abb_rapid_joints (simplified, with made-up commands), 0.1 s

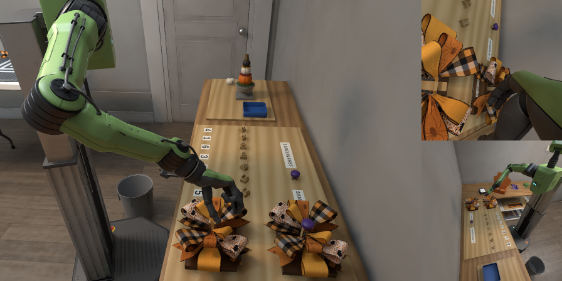R joints -41 76 103 -28 27, 385 -536 998, 19 -64 -75, 89 43 -13, 53, tips 15 13 124, 24 81 126, 7 81 125, -10 40 66. Torso joints 883. Base. Camera 209 -1070 1593, 20 82 -54, 97 -24 0
MoveAbsJ [-40.6,76.2,103.0,-28.1,27.3], v10, fine, tool0;
g_MoveTo 52.8;
Set_thumb [14.6,13.2,124.2];
Set_index [23.8,80.9,125.7];
Set_middle [6.5,81.0,125.1];
Set_ring [-10.0,40.3,66.0];
Set_torso [882.9];
Set_base [0.0,0.0,0.0];

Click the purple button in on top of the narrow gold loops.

MoveAbsJ [-34.9,72.6,102.7,-35.8,27.5], v400, fine, tool0;
g_MoveTo 53.5;
Set_thumb [14.7,12.6,124.2];
Set_index [23.8,81.2,125.7];
Set_middle [6.5,81.2,125.1];
Set_ring [-10.0,40.3,66.1];
